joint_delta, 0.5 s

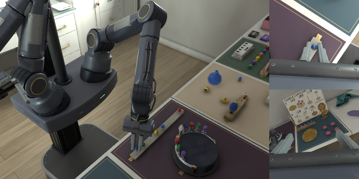R joints 87 -44 -24 149 60 78 72, 201 -353 300, 92 -19 -36, -29 -92 -27, 110. L joints -10 58 24 92 -46 35 -9, 488 -82 52, 13 -31 -94, -93 -36 -1, 15. Torso joints 485. Base. Camera 804 -520 809, -45 61 -65, 80 60 0

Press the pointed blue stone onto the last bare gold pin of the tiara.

R500500501501501499499500 L588447578413566641358485 B500500500
